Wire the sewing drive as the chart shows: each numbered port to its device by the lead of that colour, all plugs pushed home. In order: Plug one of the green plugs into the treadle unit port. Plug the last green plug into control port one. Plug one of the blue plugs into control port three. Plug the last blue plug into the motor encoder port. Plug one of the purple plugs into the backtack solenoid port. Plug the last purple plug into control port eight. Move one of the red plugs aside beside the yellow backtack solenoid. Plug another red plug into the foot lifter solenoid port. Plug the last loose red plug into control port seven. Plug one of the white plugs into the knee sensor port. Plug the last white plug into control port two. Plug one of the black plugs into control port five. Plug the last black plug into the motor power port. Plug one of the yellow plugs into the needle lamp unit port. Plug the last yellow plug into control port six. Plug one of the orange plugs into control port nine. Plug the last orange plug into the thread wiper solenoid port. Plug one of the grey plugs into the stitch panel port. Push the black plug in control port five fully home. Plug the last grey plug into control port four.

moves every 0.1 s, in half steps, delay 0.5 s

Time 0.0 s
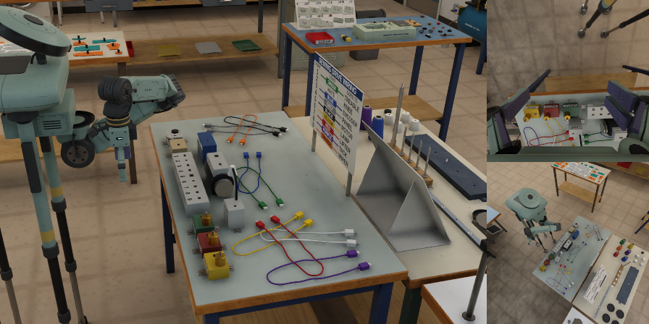C529 R415699600500600500482500598120e440671680

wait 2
R500502500498500503500
R497506501496500507500e500504514
R494510501494498513500e497500524
R490510501491498518500e496502533
R488510500488498523500e496508540
R488510500483496527500e495512549
R487506499478492531500e492512559
R486500496474490534500e488512565
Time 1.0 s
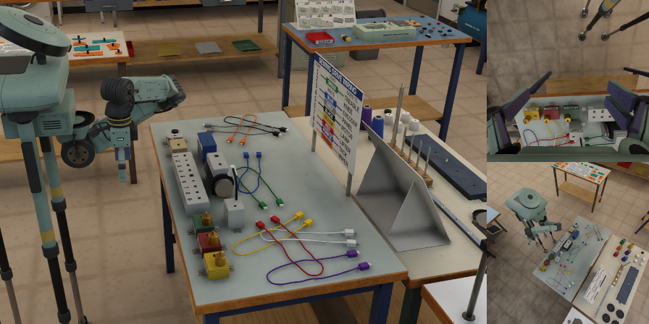C529 R415699600496600498482501598120e440672681

R490492494470486538500e482514571
R496484491466482540500e478518578
R505472489460476541500e470520583
R517460487456470541500e461520589
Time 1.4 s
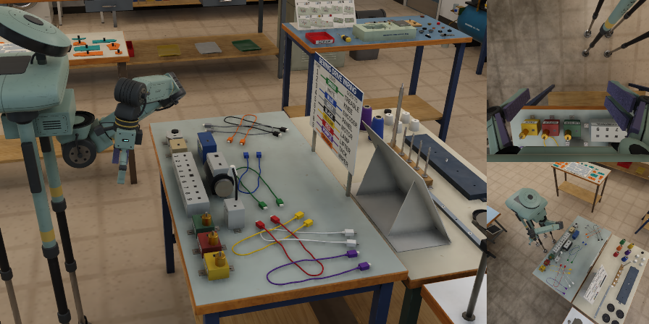C529 R412702600479597488479508597120e439673690

R535448489452464539500e454520589
R557438495449456537500e444522590
R578434506448448534500e435524589
R602430521449442532500e427524587
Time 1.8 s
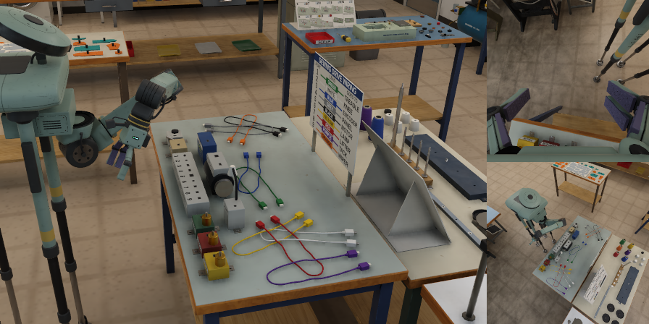C529 R411699598456582463463521591120e435676705

R626430540448434531500e419528584
R641436564450428528500e411526579
R651448591455424526500e405524570
R654466619461422525500e401524561
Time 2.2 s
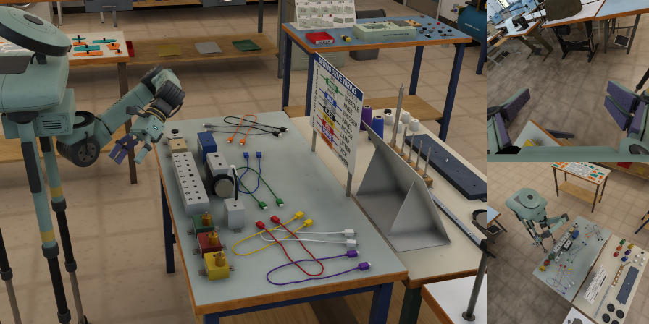C529 R420688596454549426432535565120e426679724

R654484647465418526500e395524555
R636502667471418524500e396524546
R621520688474418526500e394524538
R595540696480422528500
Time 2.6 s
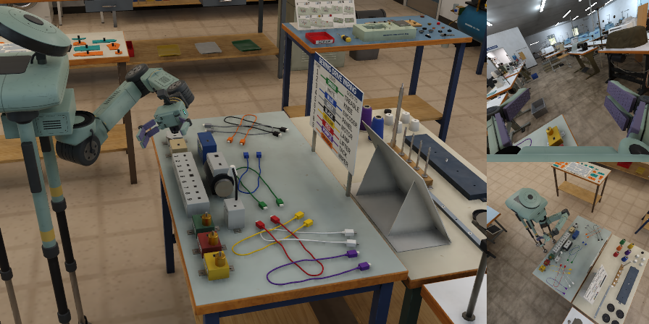C529 R447674606492510401405531511120e409684742

R573556701484424530500
R546566696488428530500e403518513
R522574685491436530500e410516505
R500578667493444531500e417512500
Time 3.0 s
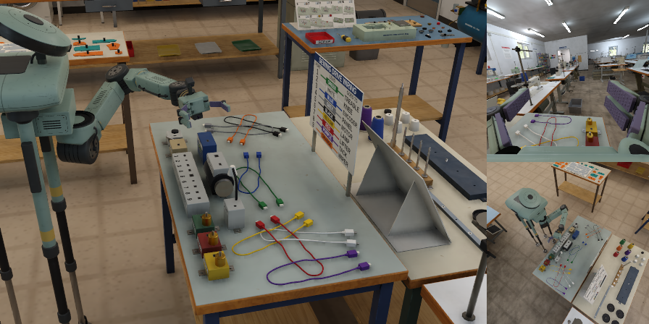C529 R479671639550491414414508449120e387689753

R485576649491450530500e427512497
R474572625493456526500e436508493
R469564603497464524500e446506492
R468554582496470521500e456500491
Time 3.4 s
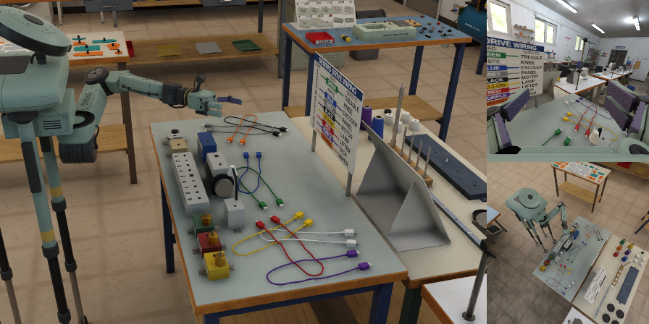C529 R493684681588499453454485413120e366693758

R472544560496478518500e466500493
R478532543496484514500e475498494
R487518525499490509500e488500497
R495508511e496500500
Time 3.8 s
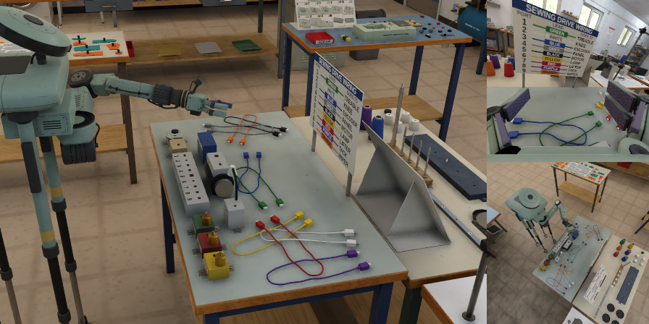C529 R489700712598516486491474404120e349697758

Re500498500
hold
hold
R507506481488498509460
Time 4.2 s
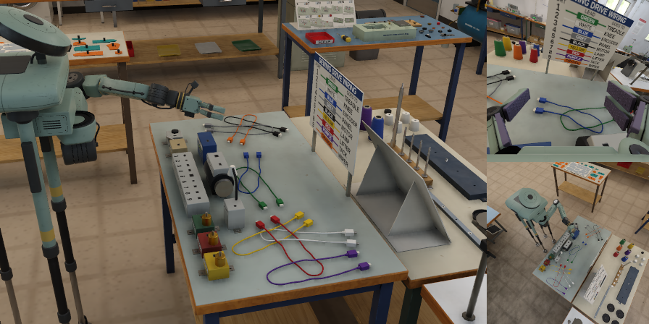C529 R484709724596528500508471405120e341698757

R515514465476494516460
R521518459472492518460
R521520459471490520460
R520520461471488520460
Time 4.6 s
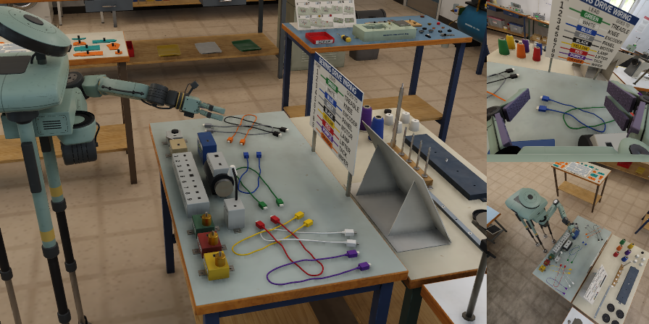C529 R484709725596529501509472404120e341698757

R519518458471488520460
R520518461473488521460
R520518461473488521460
R519520458473486521462
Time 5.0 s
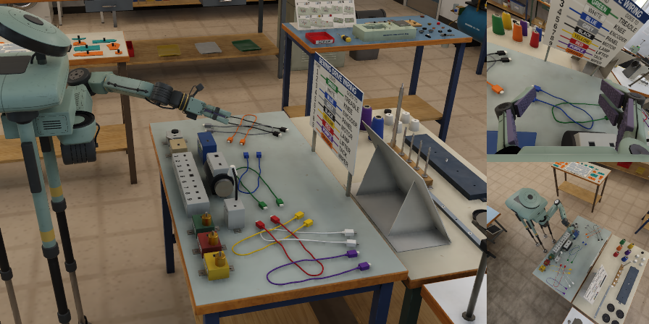C529 R487712718592539499517458411101e348694757

R519520458475484522500e566494496
R520518461476484520500e570508497
R520518461476484520500e567506494
R518518459477482521500
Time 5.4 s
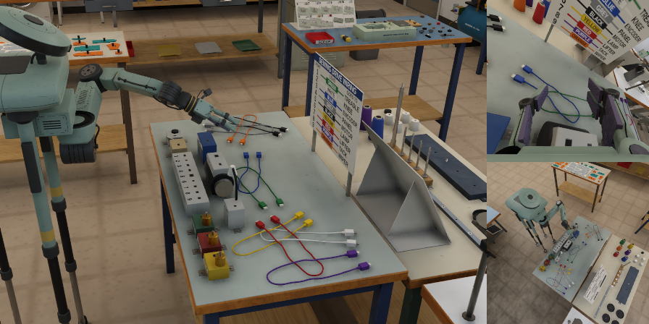C529 R491716709585553498533445423064e360690757

R518518459477482521500
R518518459478480520500
R519518462480480521500e567504480
R518518459482480522500e573520482
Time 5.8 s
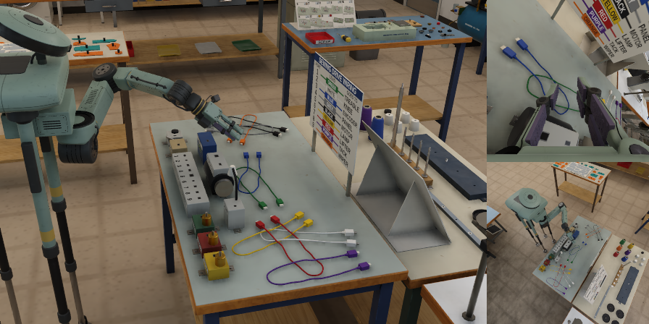C529 R495720700576565496550438440031e374689756

R518518459482478522500
R520518461482478522500
R518518459482478522500
R518518459485476521500
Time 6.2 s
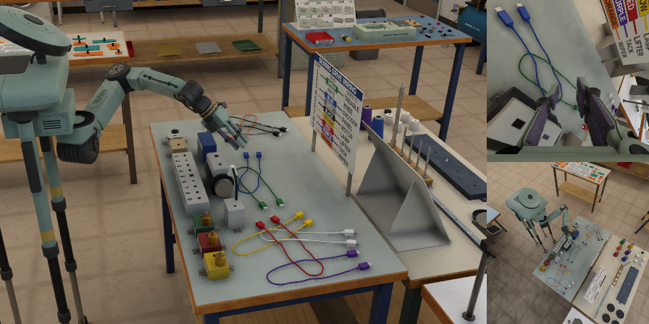C529 R499724691565575495567439459031e388687753

R518518459485476521500
R520518461485476521500
R520518461486474522500e552494457
R519518458489474521500e552492454
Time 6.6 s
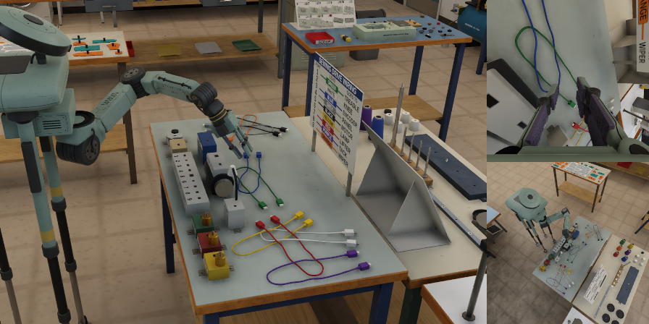C529 R503728682553585493582447479031e403689747

R518516459489474521500e550496453
R518518459489474521500
R518518459491474523500
R518518459493474522500
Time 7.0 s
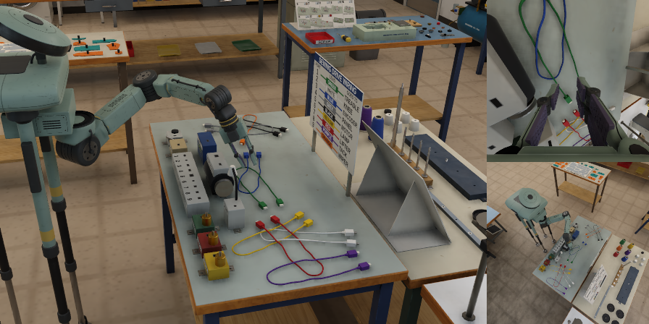C529 R507732674539591492592460500031e415689740

R517518461493474522500
R518524459493472522500
R518528464496474521500
R513528471498482515500e528510459
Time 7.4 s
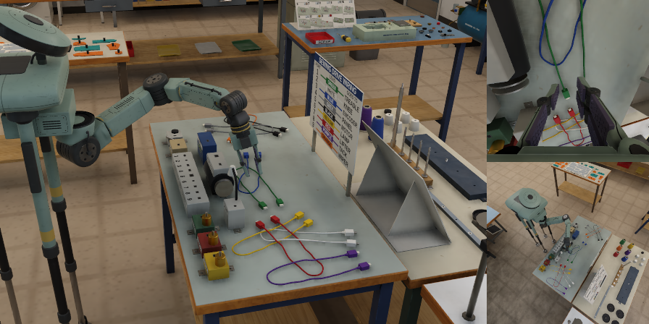C529 R511736665525596491595477521031e426689730

R507524485499490506500
R502514497499496502500
hold
hold
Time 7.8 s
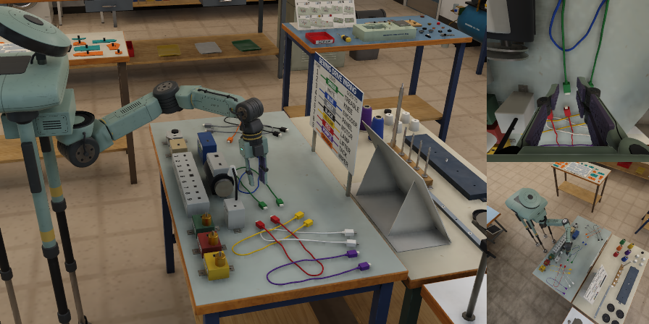C529 R515741656510599490591495541031e436691718

hold
hold
R506524490
R512548484503500499500
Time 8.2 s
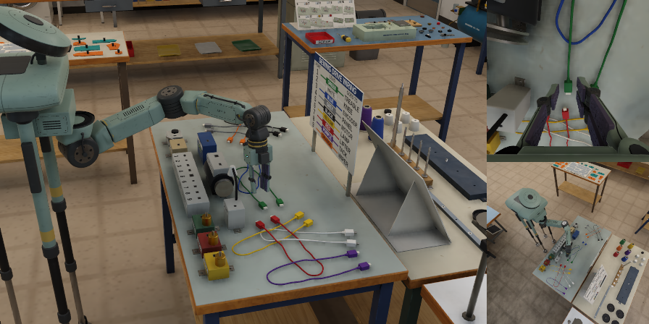C529 R516745653505599490588500547031e440694712

R508552486
R502538497
R500522500e501506503
R500516500e499500502
R500508500
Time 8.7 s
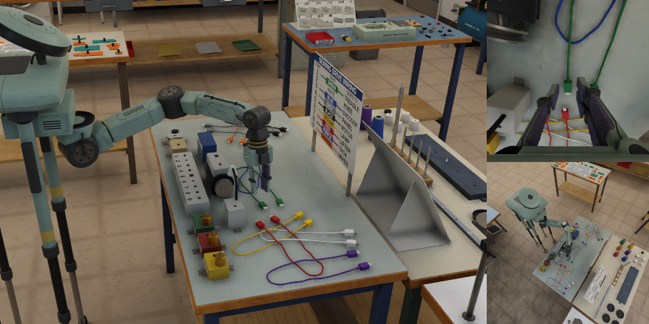C529 R516747653506599489588500547031e440695712

hold
R500498500500500500481
hold
R500500500
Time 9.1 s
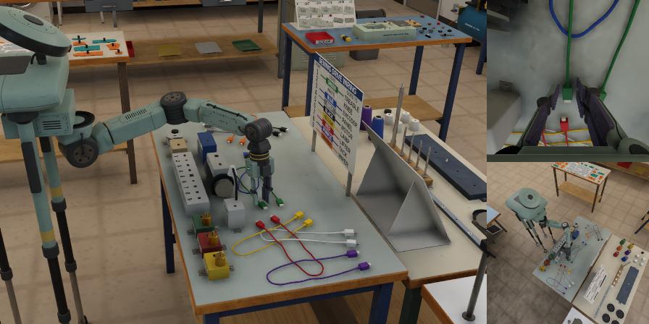C529 R518755651506599491588499547031e442699711

hold
hold
hold
hold
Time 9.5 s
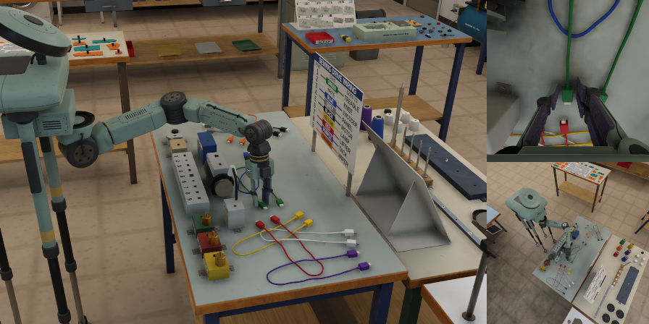C529 R518756651506599491588499547031e442699711

R500500500500500500490
R500496500
R500480500
R500462500
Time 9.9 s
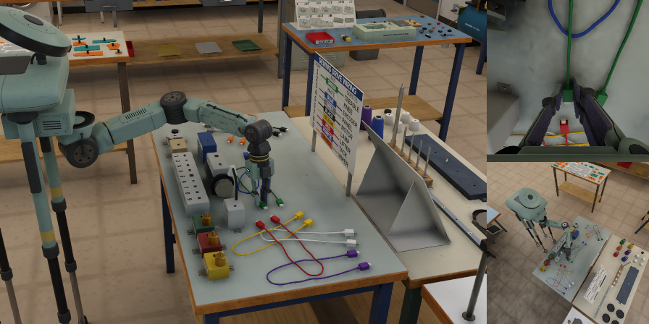C529 R518756651506599491588499547018e442699711

R500450500
R498444499
R498442499e497470489
R500444500e495468490
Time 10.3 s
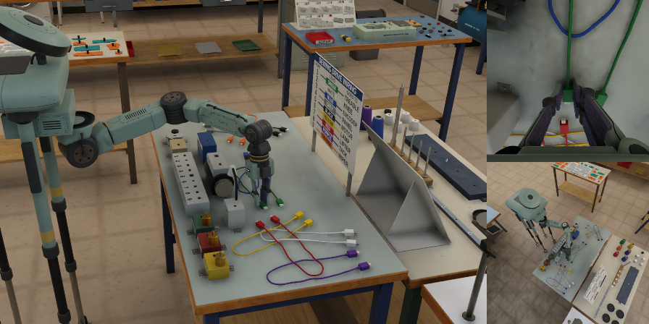C529 R518756651506599491588499547018e442699711

R500466500
hold
hold
R500500500
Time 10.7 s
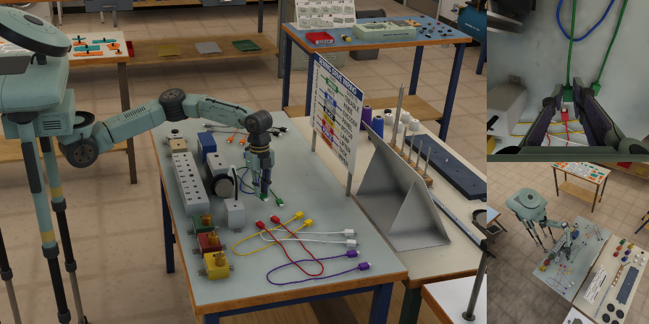C529 R517747651506599491588499547018e441695710

R502494501501502498500
R509464508504512490500
R517432518506522483500
R520416522509526477500
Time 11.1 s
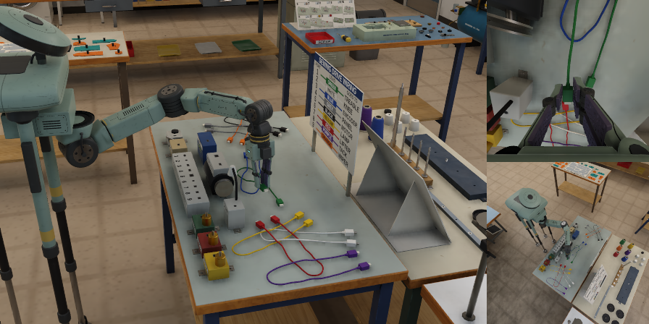C529 R517739651506599491588499547018e441691708

R522416521510526476500e488474504
R522416521512526477500e489478503
R522416521514526478500e491482499
R522414521514526478500e492484497
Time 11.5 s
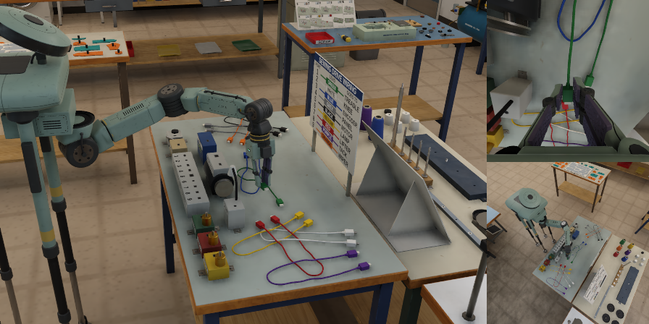C529 R518736651508599492590496543018e440689708

R521416520514526478500e493482496
R521418520516524477500e497486493
R522418521518524478500
R522416521520524479500e496482488
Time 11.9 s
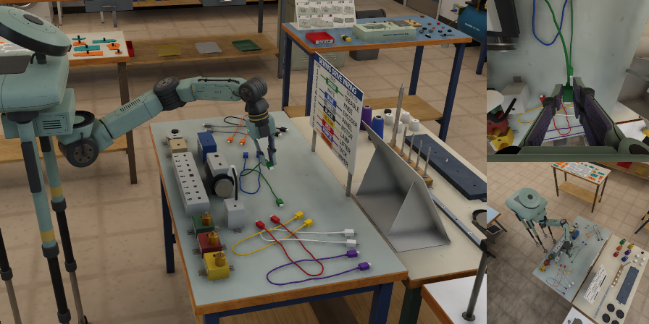C529 R523718656524597495595478524018e438684709

R519420519519522481500e497486489
R511452512511512486500
R506484506504504493500
R502500501
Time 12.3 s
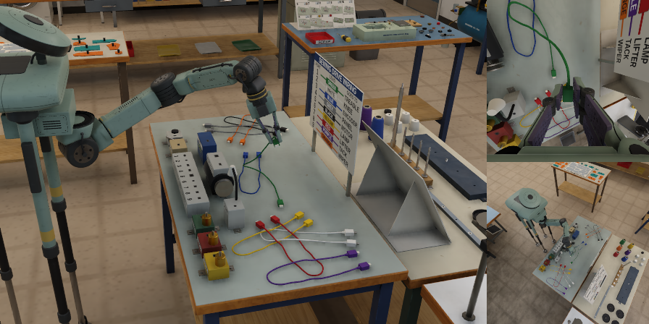C529 R528699661539592499592461503018e436680708

hold
hold
hold
hold
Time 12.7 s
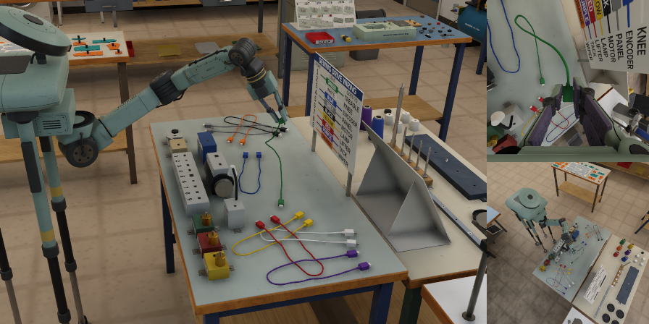C529 R531684664551586503585450484018e436677706

B499502500
B496506500
B492511500
B488516500
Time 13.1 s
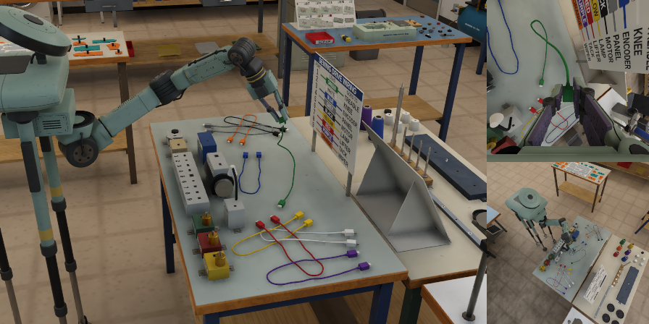C529 R532684664551586503585450484018e436677706

B484521500
B481525499
B478529499
B475533500
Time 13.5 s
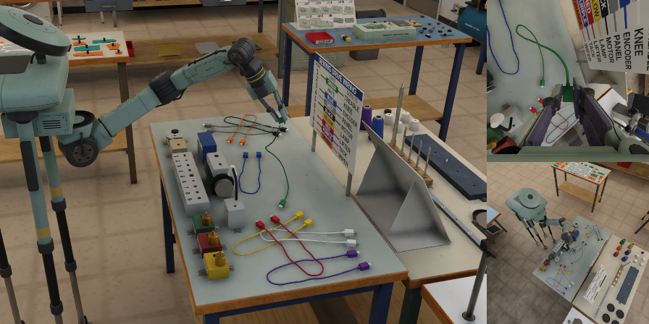C529 R531684665551586504585450484018e435677707

B473536500
B472538499
B471540499
B469542500
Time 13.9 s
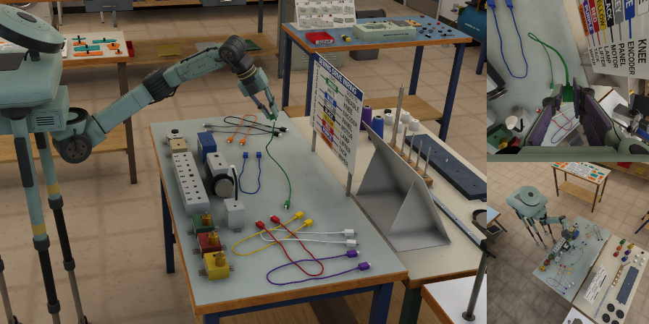C529 R523684672551586503585450484018e427677714

B468543500
R499498502 B467544499
B468542499
B469542499
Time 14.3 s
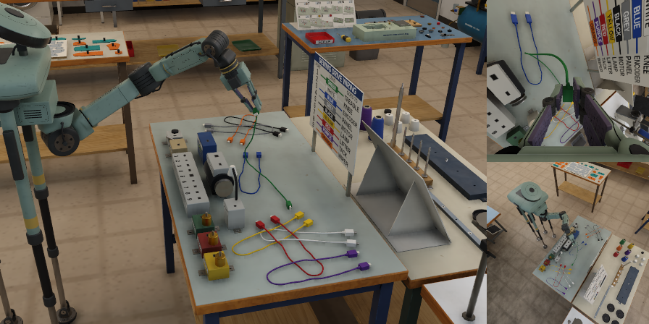C529 R509684685551586503585450484018e413677727

B470540500
B472539500
B473536500
B476533499
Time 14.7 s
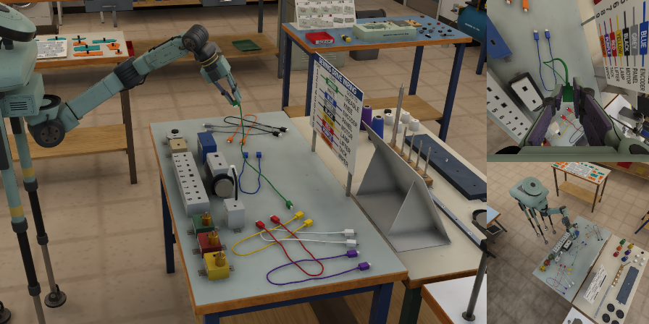C529 R492684701551586503585450484018e396677743

B478529499
B481526500
B484522500
B487517500
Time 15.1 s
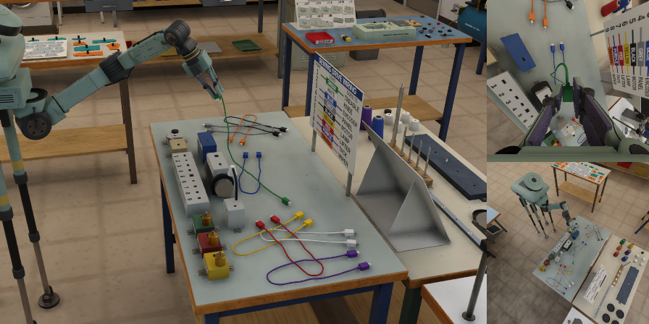C529 R476684716551586503585450484018e380677758

B491512500
B495507500
hold
hold
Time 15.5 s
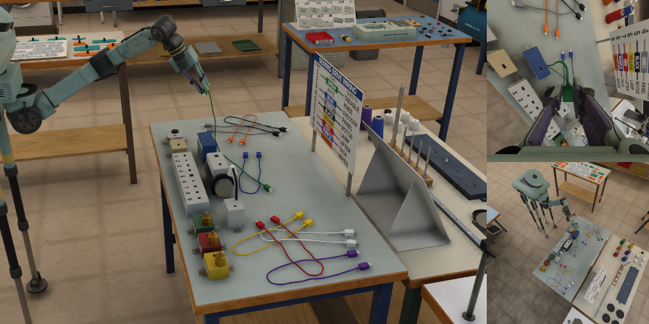C529 R464684726551586503585450483018e369677769

hold
hold
hold
hold
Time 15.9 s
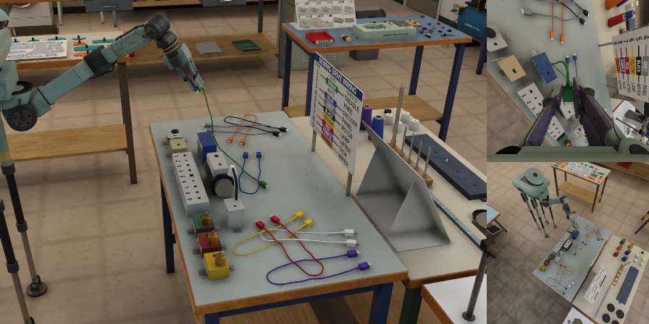C529 R459684731551586503585450483018e364677774

R513490529510510492500
R527482559519520484500e495518530
R532478574523522479500
R533482572524522480500
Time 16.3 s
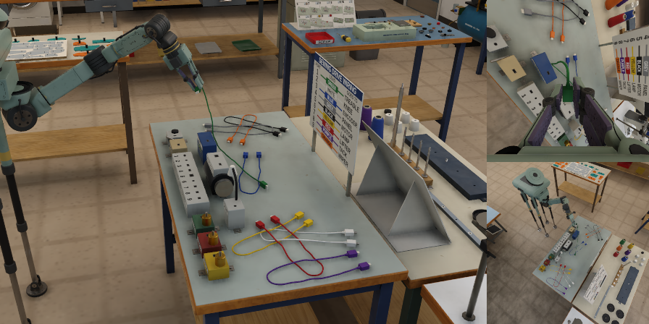C529 R459684731551586503585450483018e364677774

R528488569526520481500
R520498562526520481500
R504518547527518479500
R485538531529518480500
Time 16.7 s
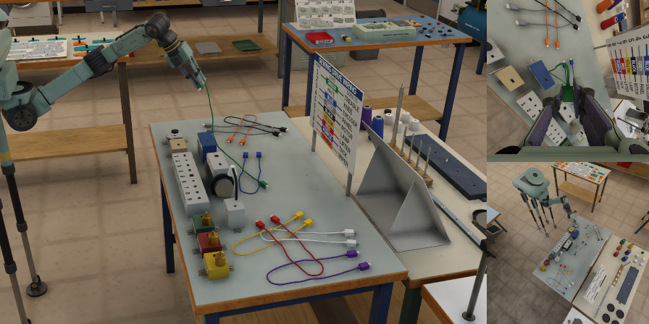C529 R462682737556583505580447474018e363678777

R471552505528518482500
R464558490528516485500e458528556
R462562481528514485500e459520547
R461560476530514486500
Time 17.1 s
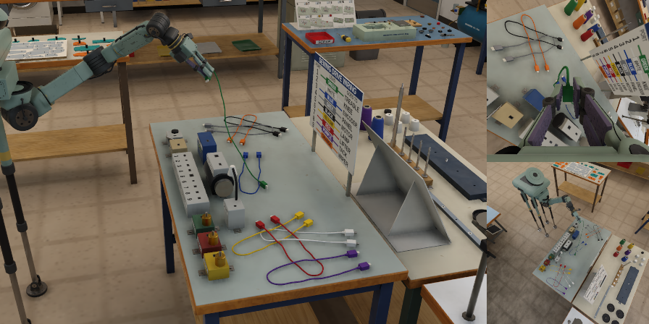C529 R468679752569572509566443452018e359682786

R459562475530514486500
R461560476530512486500
R460562473533510485500
R460560470533510485500
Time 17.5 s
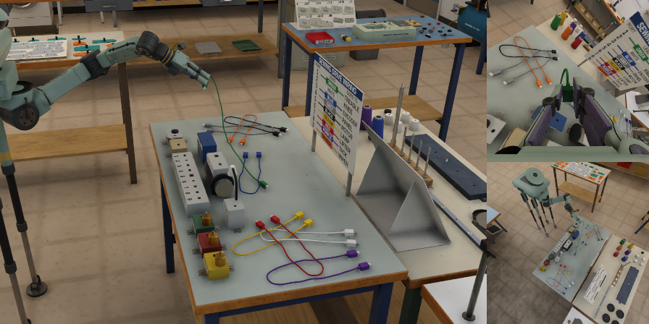C529 R463690755580558514550447432018e351689801

R460560473533508485500
R461560476533506485500
R460562473535506486500
R461562471535506486500
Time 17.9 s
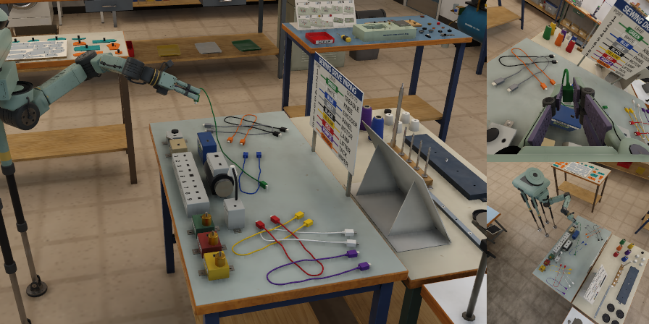C529 R454703750588544517537459417018e344693808

R464572475531504488500
R470578479525502490500e532518480
R482564487516500493500
R493536496
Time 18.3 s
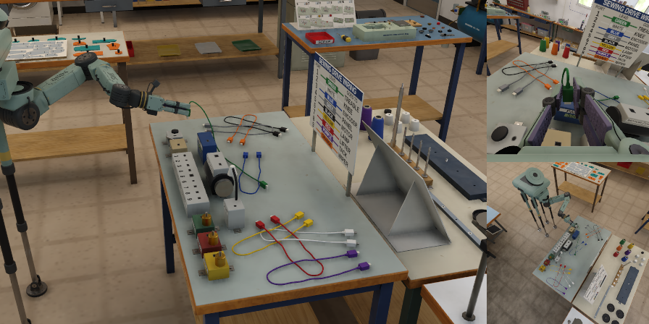C529 R445716744594528521527477407018e343696810

R499518502
hold
hold
hold
